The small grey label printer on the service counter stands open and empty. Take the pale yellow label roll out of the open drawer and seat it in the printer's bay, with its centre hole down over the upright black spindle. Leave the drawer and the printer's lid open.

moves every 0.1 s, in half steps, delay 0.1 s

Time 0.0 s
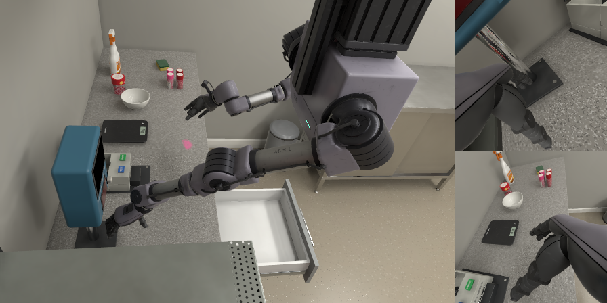C542 R486719542433568471494534594096t515488623i526605624m505606625r484606622l460602603e599670550 L445766430500600500599500514096t515512623i526395624m505394625r484394622l460398603e518657403

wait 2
Lr501511501l500502501
Lr504542494l505524507
Lr505562467l511553495
Lr503548448l512559467
Lr501520459l507536454
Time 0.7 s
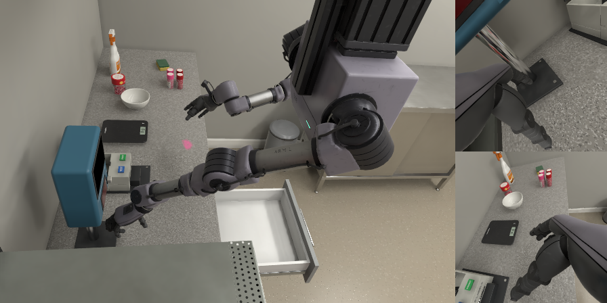C542 R486719542433568471494534594096t515488623i526605624m505606625r484606622l460602603e599670550 L445766430500600500599500514096t515512623i526395624m505394625r489451600l470442605e518657403

Lr500503479l501508467
Lr500500492l499498486
Ll500499494
L499500498500498500500
L499502493502492499500
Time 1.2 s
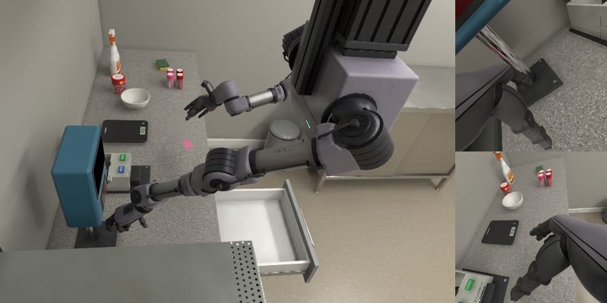C542 R486719542433568471494534594096t515488623i526605624m505606625r484606622l460602603e599670550 L445766430500600500599500514096t515512623i526395624m505394625r489460567l473462560e518657403

L498504483503482497500
L498506473506470498500
L497508463507458496500
L501510452510446497500
L509510443512434495500e532540491
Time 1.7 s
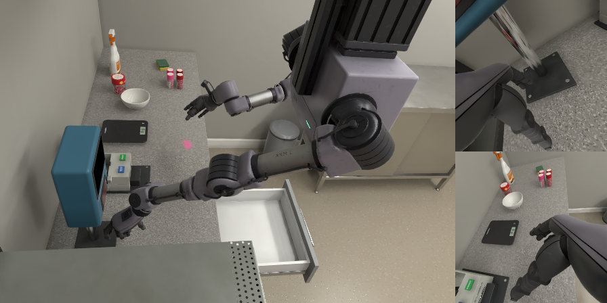C542 R486719542433568471494534594096t515488623i526605624m505606625r484606622l460602603e599670550 L445767424502600505592496538096t515512623i526395624m505394625r489460566l473463560e521661402

L515506434515424495500e536542490
L525504431516418497500e546548489
L537500429514414498500
L548496427514412498500
L558490432513412497500
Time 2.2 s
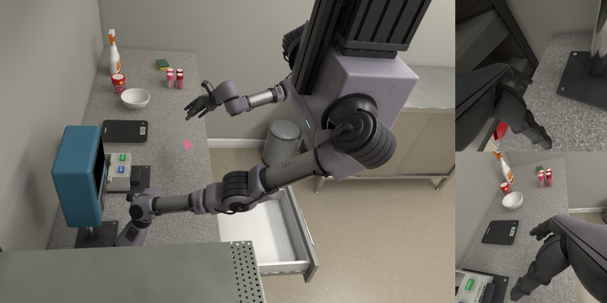C542 R486719542433568471494534594096t515488623i526605624m505606625r484606622l460602603e599670550 L451768408496598518547486587096t515512623i526395624m505394625r489460566l473463560e531673400

L567486437513412497500
L572482446511414498500
L576478453509422498500
L575476462506430498500
L572474467505436496500
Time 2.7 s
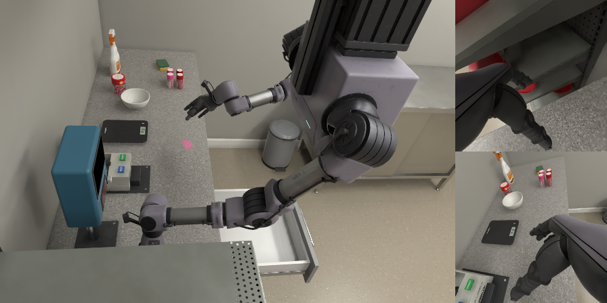C542 R486719542433568471494534594096t515488623i526605624m505606625r484606622l460602603e599670550 L468763393482596521475475594096t515512623i526395624m505394625r489460566l473463560e547684397

L564476479505446496500
L554478483502458496500
L545482488502468496500
L530488492500478497500
L516492497
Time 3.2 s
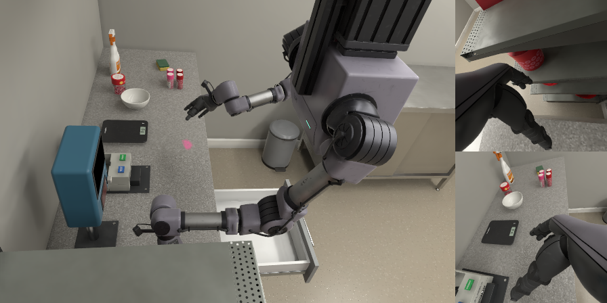C542 R486719542433568471494534594096t515488623i526605624m505606625r484606622l460602603e599670550 L482757388477596515440474576096t515512623i526395624m505394625r489460566l473463560e559689396

hold
L498500501502500499500
hold
L499500498500500500500
hold
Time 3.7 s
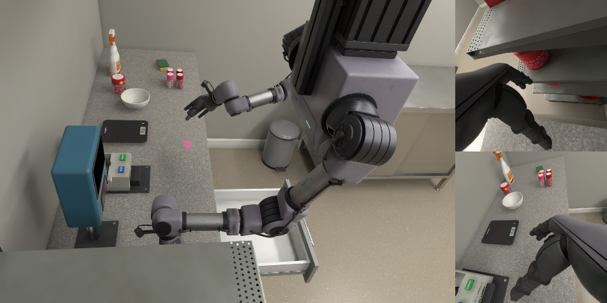C542 R486719542433568471494534594096t515488623i526605624m505606625r484606622l460602603e599670550 L484757388477596514437474574096t515512623i526395624m505394625r489460566l473463560e560690395

hold
B500497500
B500490501
B501481502
B501471503
L500500503 B502463504
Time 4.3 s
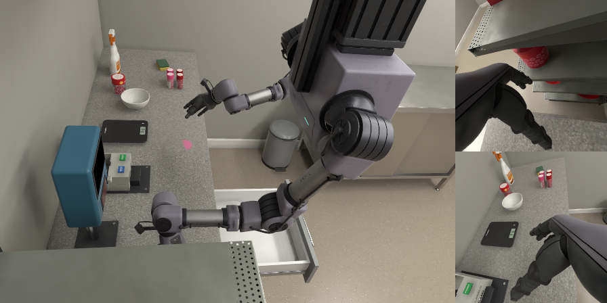C542 R485719547433568471493534594096t515488623i526605624m505606625r484606622l460602603e598670554 L483757392477596514437474573096t515512623i526395624m505394625r489460566l473463560e559690399

B502455505
B503449505
B503441506
B503436507
B503432507
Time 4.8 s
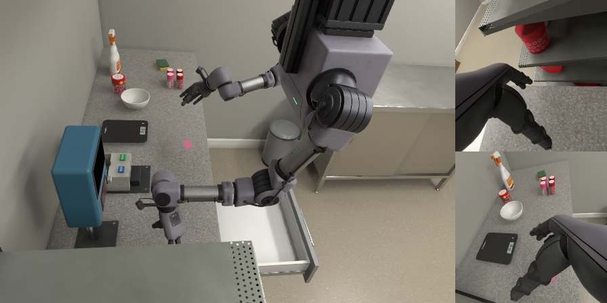C542 R478719570434568469492534594096t515488623i526605624m505606625r484606622l460602603e592670577 L479757416476596514436474572096t515512623i526395624m505394625r489460566l473463560e556690421

B503429507
B503428508
B503426508
B504425508
B504425508
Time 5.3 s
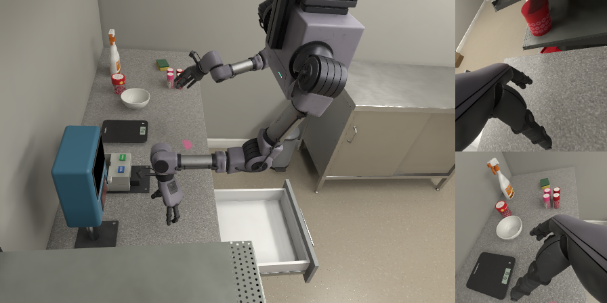C542 R468719603434568467489534593096t515488623i526605624m505606625r484606622l460602603e582670612 L473757449476596513434474570096t515512623i526395624m505394625r489460566l473463560e549690456

B504429508
B503431507
B503436506
B502441506
B502447506
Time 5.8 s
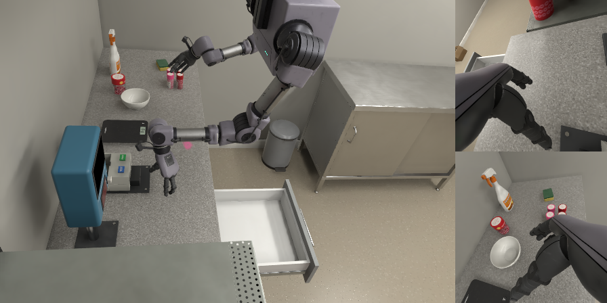C542 R457719635435568466487534593096t515488623i526605624m505606625r484606622l460602603e570670648 L466757481476596513432474569096t515512623i526395624m505394625r489460566l473463560e542690491

B502453505
B502462504
B501469503
B501479502
B501487501
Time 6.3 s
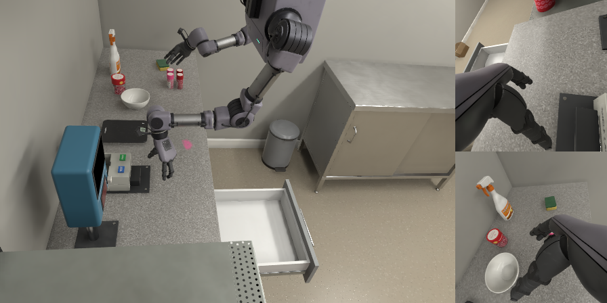C542 R450719653436568465485534593096t515488623i526605624m505606625r484606622l460602603e562670670 L461757499476596512431474568096t515512623i526395624m505394625r489460566l473463560e537690512

hold
hold
hold
hold
hold
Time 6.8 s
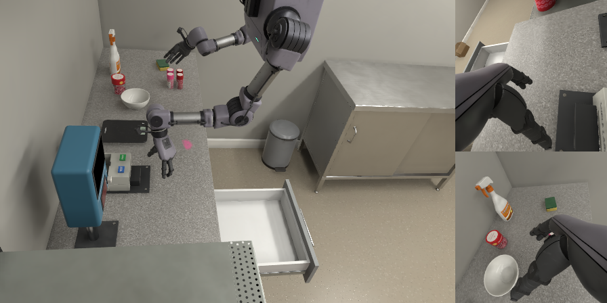C542 R449719655436568465485534593096t515488623i526605624m505606625r484606622l460602603e561670673 L461757501476596512431474568096t515512623i526395624m505394625r489460566l473463560e536690515

R500496500 L522504489494500505500t500497501i500502501m500503500
R500494497 L547508478488500513500t500496501m500502500
R503492497 L578514468480500520500t500482504i499509503m500509501r500500498l500500498
R502492496 L590514460474500525500t500499500i500502500m500502500r500500499l500499500
R500488497 L601516455471502528500l500500501
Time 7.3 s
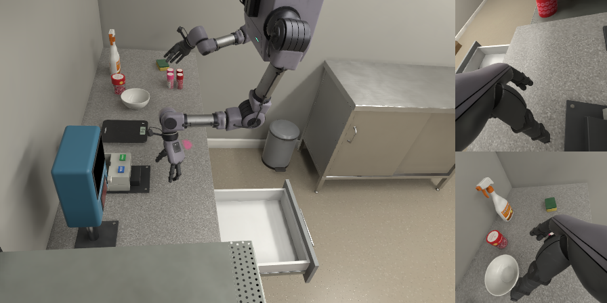C542 R449717654436568465485534593096t515488623i526605624m505606625r484606622l460602603e561670673 L471758496466594503434474570087t515502626i525401626m505400626r489460565l473462558e548693517

R500488497 L604516453470504526500i500497499r500500501l500500501
R500486497 L602516452470506526500
R500486497 L603516454468508525500t500501500
R502486496 L603516457467510523500
R500486494 L600516457467512523500
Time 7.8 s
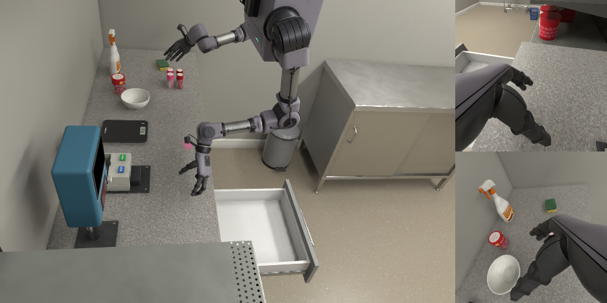C542 R450714654436568465485534593096t515488623i526605624m505606625r484606622l460602603e560668675 L497762483446582481443481580096t515509624i526398625m505398625r489460566l473462560e582692521

R499486496 L595514458469516522500
R499486496 L594514459467518517500
R500486497 L590512460469520516500
R500486497 L584508462471524515500
R502486496 L579506466474528512500
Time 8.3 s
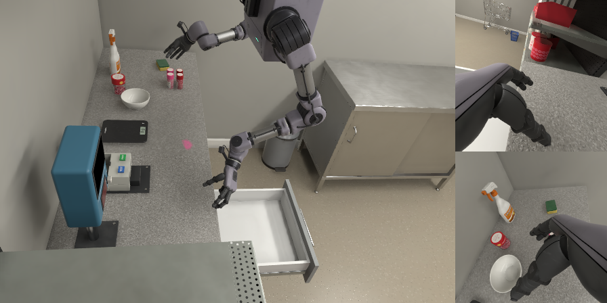C542 R450710653436568465485534593096t515488623i526605624m505606625r484606622l460602603e559666677 L520764473430565471459496591096t515509624i526398625m505398625r489460566l473462560e605684520

R500486494 L575504470475530511500
R500488497 L563504475478530508500
R500488497 L556502476480532507500
R500488497 L545498482484534506500
R499488496 L539496485488536505500
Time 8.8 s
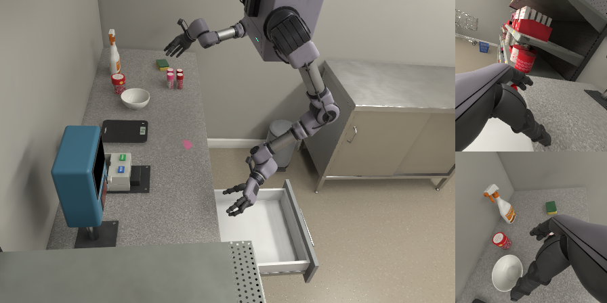C542 R450707652436568465485534593096t515488623i526605624m505606625r484606622l460602603e558665679 L536765466418554482486512598096t515509624i526398625m505398625r489460566l473462560e615678516

R500490497 L532494488491538505500
R500492497 L526492491494538505500
L519490494495540504500
L513490497498538504500
R500498500 L509492498501534504500
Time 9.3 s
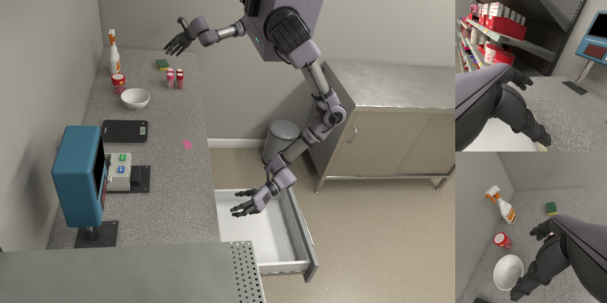C542 R450705651436568465485534593096t515488623i526605624m505606625r484606622l460602603e557664680 L543763465414551508520518596096t515509624i526398625m505398625r489460566l473462560e619675510

L506494500501530504500
L501494502503524503500
L500496500501518502500
L500498500
hold
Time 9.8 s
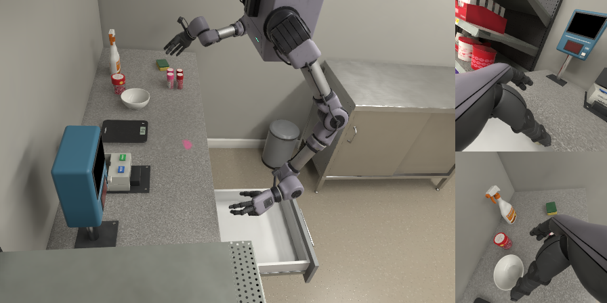C542 R450705651436568465485534593096t515488623i526605624m505606625r484606622l460602603e557663681 L544761466417549527540518590096t515509624i526398625m505398625r489460566l473462560e619674503

hold
hold
R500506500e500508500 L500506500e500506500
R500518500e500518500 L500516500e500516500
R500530500e500530500 L500530500e502530499
R500540500e500542497 L500540500e499540498
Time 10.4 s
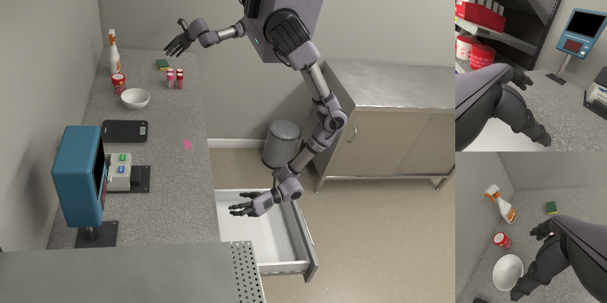C542 R450707651436568465485534593096t515488623i526605624m505606625r484606622l460602603e557665680 L544764466417549527540518590096t515509624i526398625m505398625r489460566l473462560e619676503

R500552500e507554489 L500552500e493550501
R500554500e507556486 L500554500e492552499
R500550500e503552492 L500550500e494548500
R500544500e500544500 L500544500e500544500
R500542500e498542501 L500542500e502542499
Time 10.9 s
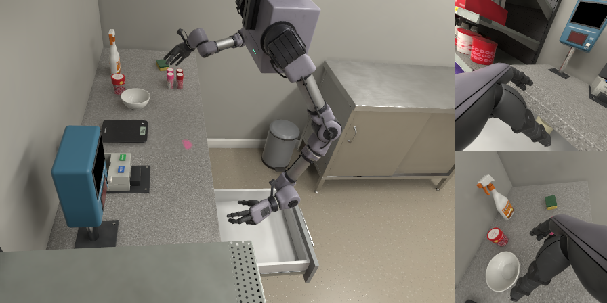C542 R450720651436568465485534593096t515488623i526605624m505606625r484606622l460602603e558678678 L544776466417549527540518590096t515509624i526398625m505398625r489460566l473462560e618688503

R500544500e500544500 L500544500e502544499
R500544500e500546500 L500544500e500544500
R500544500e502544499 L500544500e500544500
R500544500e500544500 L500544500e500544500
R500544500e498544501 L500544500e502544499
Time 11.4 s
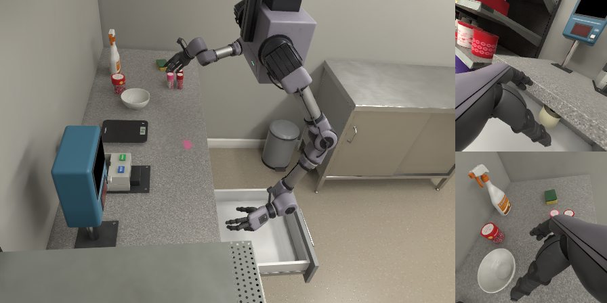C542 R450731651436568465485534593096t515488623i526605624m505606625r484606622l460602603e558689678 L544788466417549527540518590096t515509624i526398625m505398625r489460566l473462560e618699503

R500544500e498544501 L500544500e502544499
R500546500e500544500 L500546500e502544499
R500544500e500544500 L500544500e502544499
R500542500e498542501 L500542500e502542499
R500538500e497538505 L500540500e504540499
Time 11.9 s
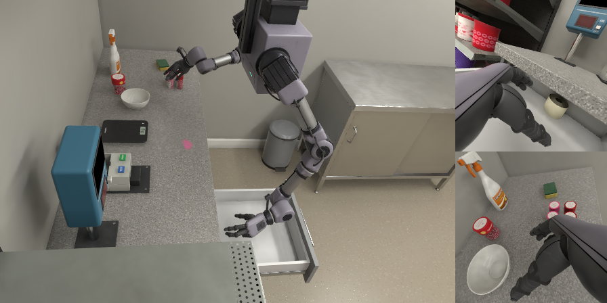C542 R450743651436568465485534593096t515488623i526605624m505606625r484606622l460602603e558700678 L544799466417549527540518590096t515509624i526398625m505398625r489460566l473462560e618711503

R500532500e492530515 L500532500e511534498
R500520500e492518515 L500520500e511522498
hold
hold
R500502500
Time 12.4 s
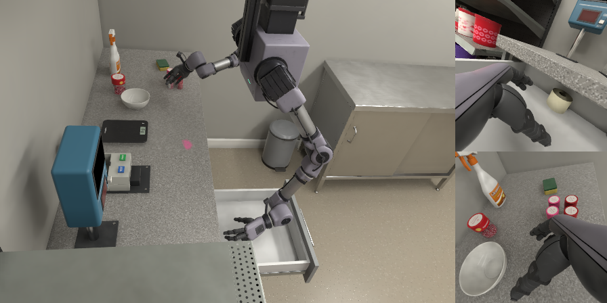C542 R450748651436568465485534593096t515488623i526605624m505606625r484606622l460602603e557707681 L544804466417549527540518590096t515509624i526398625m505398625r489460566l473462560e620718503

hold
hold
L479510500
L458518497
L439522497500500503500
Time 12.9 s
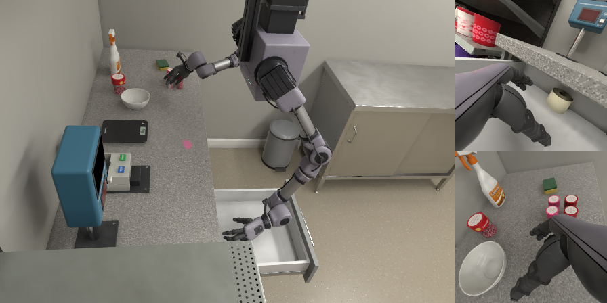C542 R450748651436568465485534593096t515488623i526605624m505606625r484606622l460602603e557707681 L542806466417549527540518590096t515509624i526398625m505398625r489460566l473462560e619719503

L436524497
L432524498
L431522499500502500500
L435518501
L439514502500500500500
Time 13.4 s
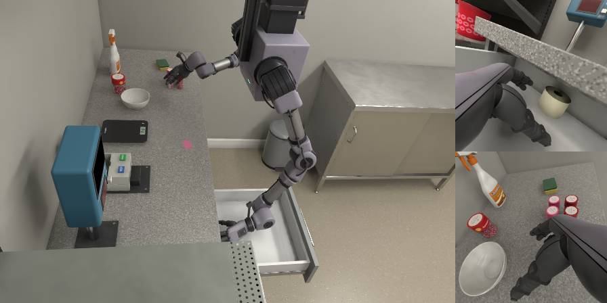C542 R450748651436568465485534593096t515488623i526605624m505606625r484606622l460602603e557707680 L525811465416547528540519590096t515509624i526398625m505398625r489460566l473462560e606727503

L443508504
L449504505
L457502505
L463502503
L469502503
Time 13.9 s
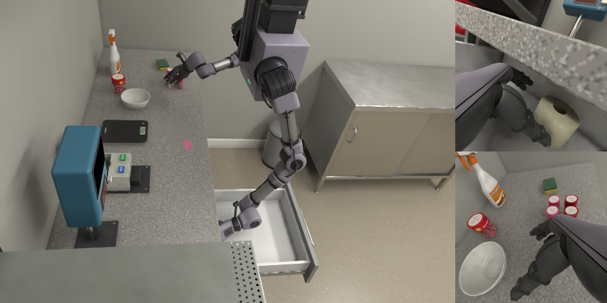C542 R450748651436568465485534593096t515488623i526605624m505606625r484606622l460602603e557707680 L511813466416547527540519590096t515509624i526398625m505398625r489460566l473462560e597732504

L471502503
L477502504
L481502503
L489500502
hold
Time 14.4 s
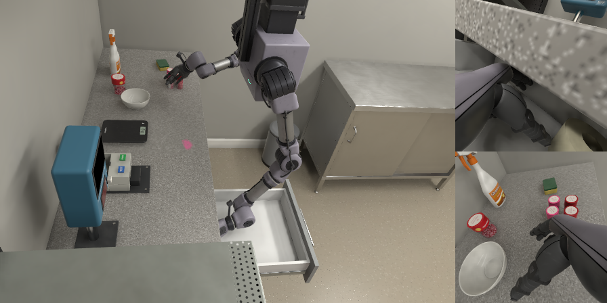C542 R450748651436568465485534593096t515488623i526605624m505606625r484606622l460602603e557707681 L505813467416547527540519590096t515509624i526398625m505398625r489460566l473462560e592733505

hold
hold
L510500502500504500500
L522500507500506500500
L531500515500510500500
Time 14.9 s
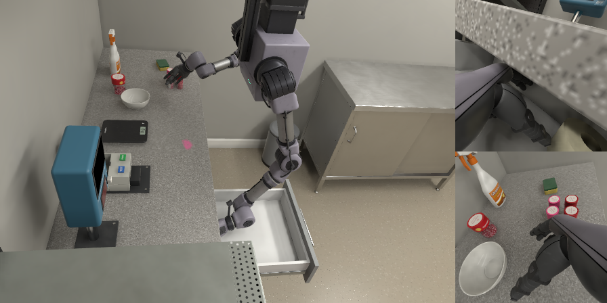C542 R450748651436568465485534593096t515488623i526605624m505606625r484606622l460602603e557707681 L506813467417547529541519589096t515509624i526398625m505398625r489460566l473462560e593733505

L534500524500512500500
L529500531500516500500
L524500537500518500500
L511500541500518500500
L501500544502518499500
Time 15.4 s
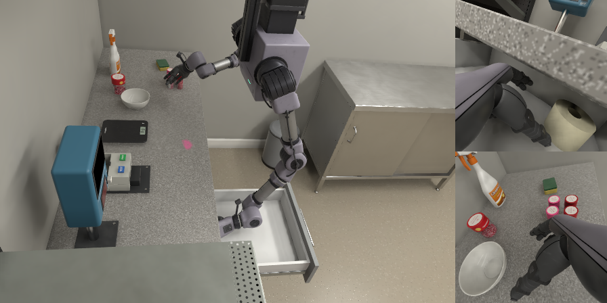C542 R450748651436568465485534593096t515488623i526605624m505606625r484606622l460602603e557707681 L513813475421548539552519583096t515509624i526398625m505398625r489460566l473462560e597731505

L490500543502518499500
L483500541500518500500
L479500534500514500500
L479500528500510500500
L481500524500508500500
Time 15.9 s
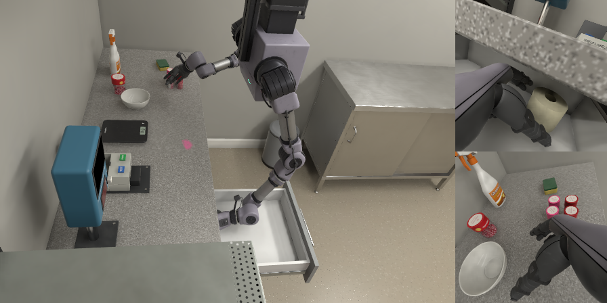C542 R450748651436568465485534593096t515488623i526605624m505606625r484606622l460602603e557707681 L510813485428548549563518575096t515509624i526398625m505398625r489460566l473462560e596732507

L482500518
L485500513
L489500509
hold
hold
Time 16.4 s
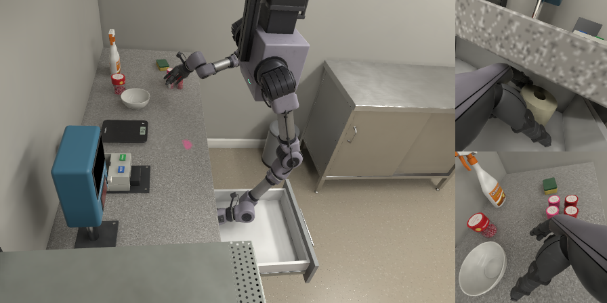C542 R450748651436568465485534593096t515488623i526605624m505606625r484606622l460602603e557707680 L506813489429548551565518574096t515509624i526398625m505398625r489460566l473462560e594733509

L500500500
hold
Lt500498500i500502500m500502500
Lt500494500i499506500m500505500
Lt500491500i499508500m500508500
Lt500490500i499509500m500510500
Lt500490500i499509500m500511500
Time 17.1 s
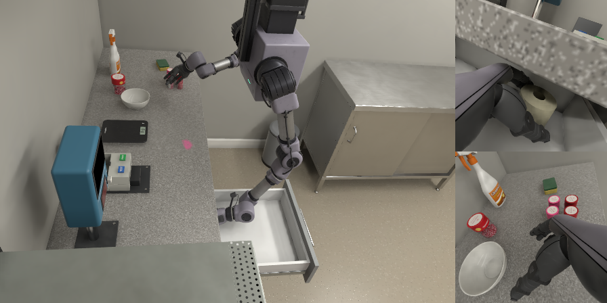C542 R450748651436568465485534593096t515488623i526605624m505606625r484606622l460602603e557707681 L506813489429548551565518574084t515503624i525405626m505403625r489460566l473462560e594733509

Lt500490500i500505500m500511500
Lt500494500i500497500m500505500
Lt500499500i500501500m500500499
Lt500494500i500504500m500502500r500500499l500500499
Lt500492500i500505500m500504500r500500497l500500497
hold
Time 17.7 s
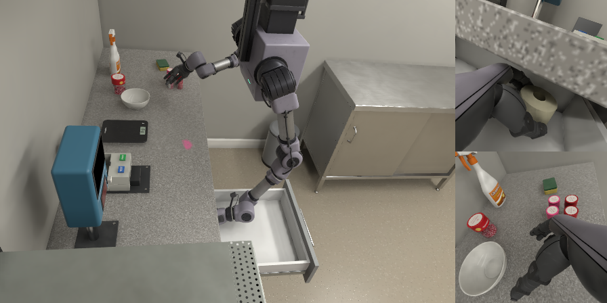C542 R450748651436568465485534593096t515488623i526605624m505606625r484606622l460602603e557707681 L506813489429548551565518574068t515494624i524410625m505413625r489460565l473462559e594733509

Lt500492500i500504500m500504499r500500497l500500498
Lr500500497l500500498
Lr500500497l500500498
hold
Lm500504500r500499498l500499498
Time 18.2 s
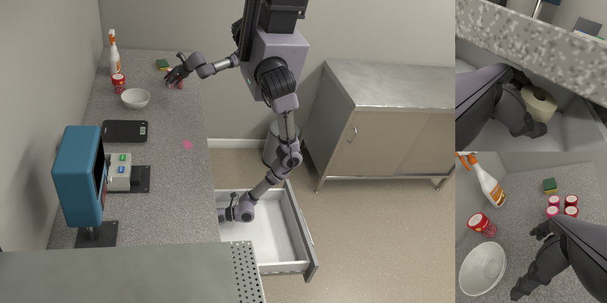C542 R450748651436568465485534593096t515488623i526605624m505606625r484606622l460602603e557707681 L506813489429548551565518574067t515494624i524411625m505414625r489460560l473462555e594733509

L511498501
L523496502500504500500
L539498503500512500500r500499498l500499499
L548498501500520500500
L555500500500526500500
L559498502500530500500
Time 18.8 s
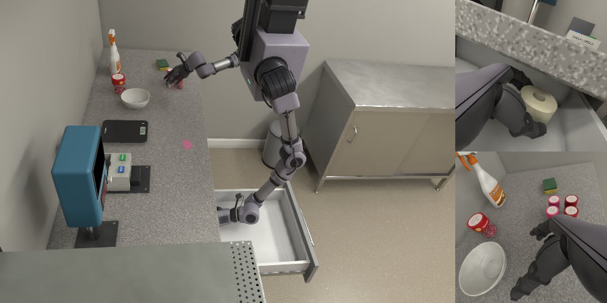C542 R450748651436568465485534593096t515488623i526605624m505606625r484606622l460602603e557707681 L513813490433548556570518569067t514494624i524411625m505414625r488458557l472461553e598731507

L559500502500534500500
L559500502501536502500
L557500501501536502500
L555498503500536500500
L555498503500534500500
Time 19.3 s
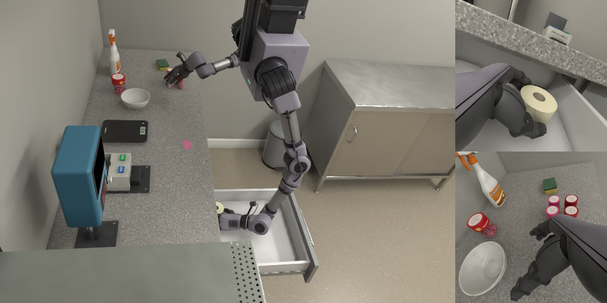C542 R450748651436568465485534593096t515488623i526605624m505606625r484606622l460602603e557707681 L529813492451548573587518546067t514494624i524411625m505414625r488458557l472461553e600730497

L554500501502528499500t502492500l500500499
L544500502502522499500
L537500503500516500500
L528502502500510500500
L523504502
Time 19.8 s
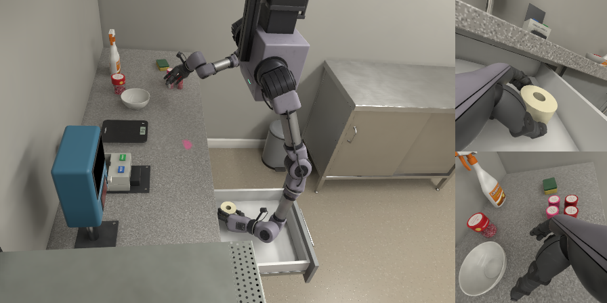C542 R450748651436568465485534593096t515488623i526605624m505606625r484606622l460602603e557707681 L542813493469548582595518525067t515494624i524411625m505414625r488458557l472461552e599729490

L511502501500502500500
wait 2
Lt501494500i500503500m500503500
Lt500498500i500501500m500501500
Lt500501500i500499500m500499500
hold
Lt500501500i500499500m500499500
Lt500501500i500499500m500499500
Lt500503500i500497500m500497500
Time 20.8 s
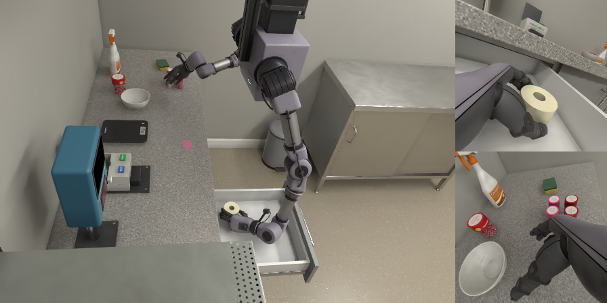C542 R450748651436568465485534593096t515488623i526605624m505606625r484606622l460602603e557707681 L545813493471548583596518523071t516496624i525409625m505412625r488458557l472461552e599729490

Lt500506500i501494500m500493500r500501503l500501502
Lt500509500i501492500m500490500r500501505l500501504
Lt500510500i501494501m500489500r500501506l500502505
Li500495500r500501505l500501505
hold
L500498500r500500502l500500502
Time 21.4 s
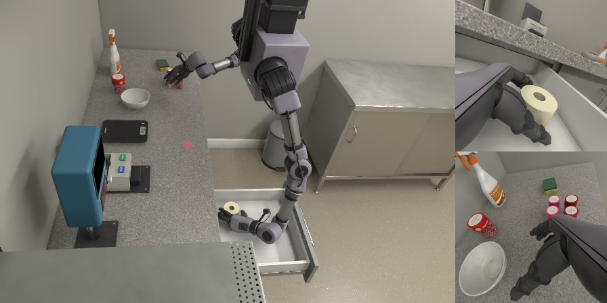C542 R450748651436568465485534593096t515488623i526605624m505606625r484606622l460602603e557707681 L545813493471548583596518523095t515508624i526398626m505399625r489460564l473463557e599729490

L503492500497504505500
L506484500491510511500r500500501
L507476499485514516500
L506474498481518521500
L507476499478520524500
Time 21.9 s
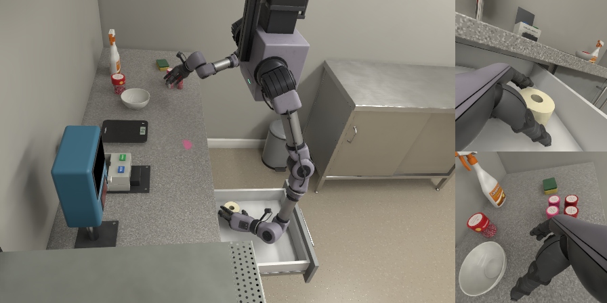C542 R450748651436568465485534593096t515488623i526605624m505606625r484606622l460602603e557707681 L546811493473552581595525516094t515509624i525401627m505398625r489460566l473463559e602727489

L504476499478520524500
L506478500478520524500
L506480500478522524500
L503482500480520523500
L503484500478520524500
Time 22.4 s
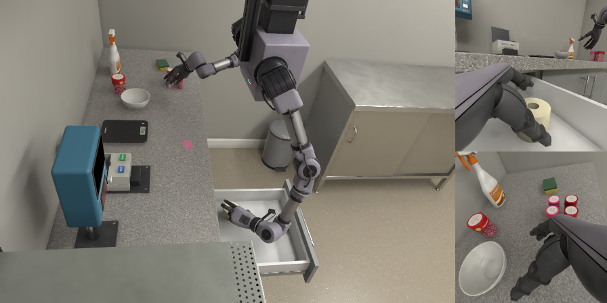C542 R450748651436568465485534593096t515488623i526605624m505606625r484606622l460602603e557707681 L548805493475562575589545492094t515509624i525401627m505398625r489460566l473463559e606724486

L504486502478520524500
L503486500478522524500
L503486500480522523500
L504488502478520524500
L504488502478520524500
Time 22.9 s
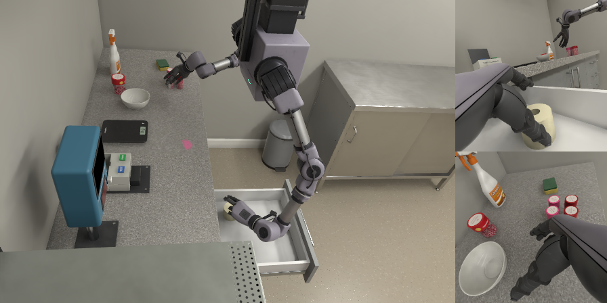C542 R450748651436568465485534593096t515488623i526605624m505606625r484606622l460602603e557707681 L548802492475571566574558466094t515509624i525401627m505398625r489460566l473463559e609721482

L504490502478520524500
L503490500480522523500
L503492500480520523500
L503492500478520524500
L504492502478520524500
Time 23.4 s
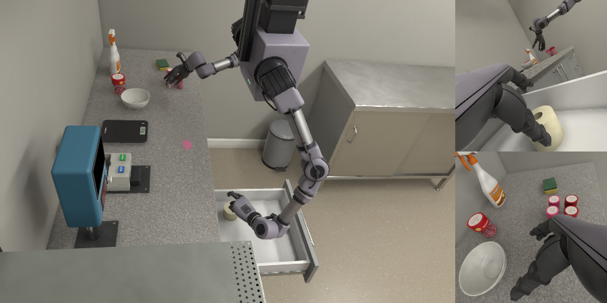C542 R450748651436568465485534593096t515488623i526605624m505606625r484606622l460602603e557707681 L549799492470577557553563443094t515509624i525401627m505398625r489460566l473463559e611718479

L504492502478522524500
L503494500477522522500
L503496500477520522500
L501494502478520524500
L504494502478520524500
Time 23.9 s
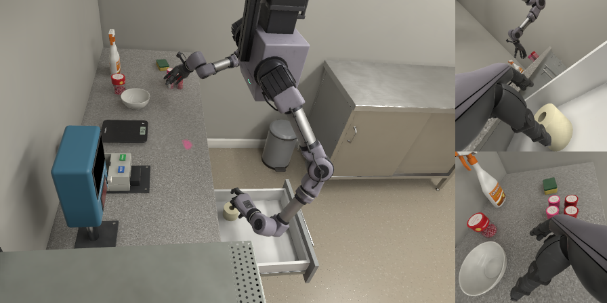C542 R450748651436568465485534593096t515488623i526605624m505606625r484606622l460602603e557707681 L550798492464581546528557423094t515509624i525401627m505398625r489460566l473463559e614715476

L503496500478522524500
L504496502478522524500
L503496503478520524500
L503496500478520524500
L503498500478520524500
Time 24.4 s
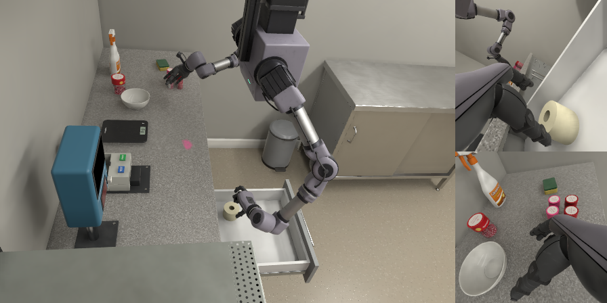C542 R450748651436568465485534593096t515488623i526605624m505606625r484606622l460602603e557707681 L550797493454580538501543410094t515509624i525401627m505398625r489460566l473463559e617711474

L503498500478520524500
L503498503477522522500
L503496500477522522500
L503496500478520524500
L503498500480520523500
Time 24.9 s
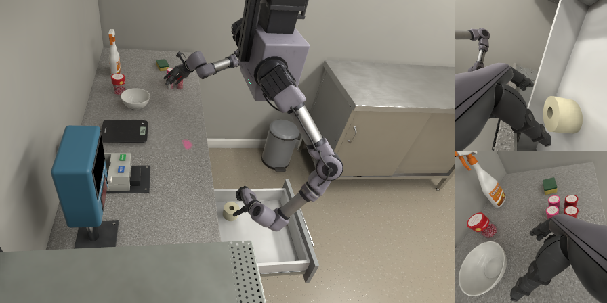C542 R450748651436568465485534593096t515488623i526605624m505606625r484606622l460602603e557707681 L550796492444577531477522405094t515509624i525401627m505398625r489460566l473463559e620707471

L504498502481518521500
L502498499483516517500
L503498500486512515500
hold
L500500500497502503500
